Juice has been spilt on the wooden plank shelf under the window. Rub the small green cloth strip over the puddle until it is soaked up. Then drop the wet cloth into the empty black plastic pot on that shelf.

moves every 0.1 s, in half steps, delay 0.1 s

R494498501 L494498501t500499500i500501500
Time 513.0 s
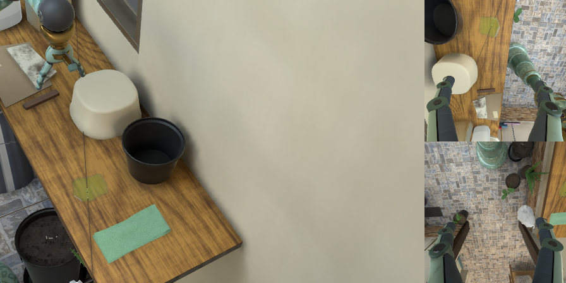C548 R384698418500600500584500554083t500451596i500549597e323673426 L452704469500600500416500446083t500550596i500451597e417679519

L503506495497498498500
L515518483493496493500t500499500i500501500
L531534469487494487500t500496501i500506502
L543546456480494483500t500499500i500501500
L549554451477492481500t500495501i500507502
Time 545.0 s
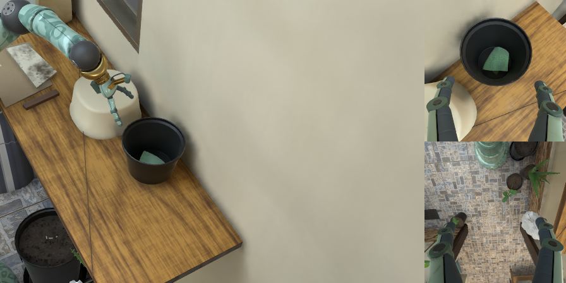C548 R384728418500600500584500554083t500450596i500549597e328714416 L485736485556582489481500402083t500549596i500451597e415713531

L471484505
hold
L496498500
hold
hold
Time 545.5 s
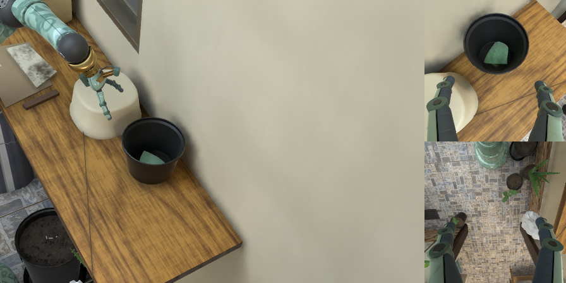C548 R384728418500600500584500554083t500450596i500549597e328714416 L480734485556582489481500402083t500549596i500451597e412711535

hold
hold
hold
hold
hold
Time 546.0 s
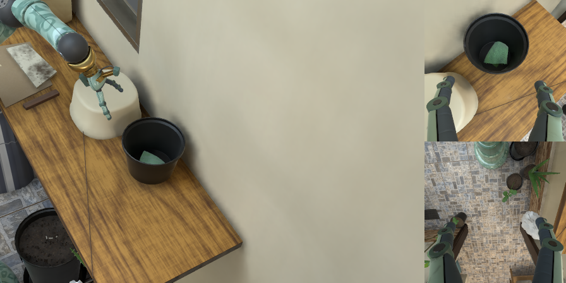C548 R384728418500600500584500554083t500450596i500549597e328714416 L480734486556582489481500402083t500549596i500451597e412711535

hold
hold
hold
hold
hold
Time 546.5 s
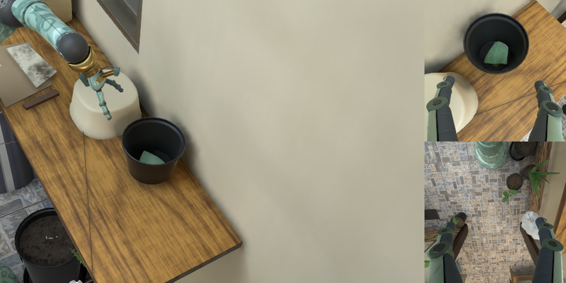C548 R384728418500600500584500554083t500450596i500549597e328714416 L480734486556582489481500402083t500549596i500451597e412711535

hold
hold
hold
hold
hold
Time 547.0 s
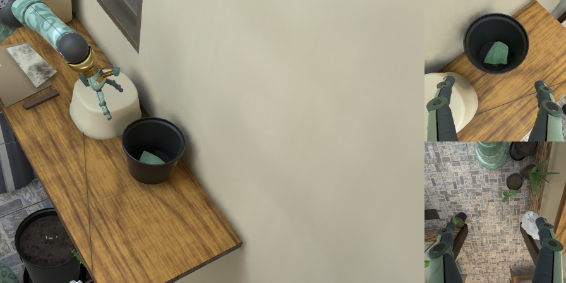C548 R384728418500600500584500554083t500450596i500549597e328714416 L480734486556582489481500402083t500549596i500451597e412711535

done
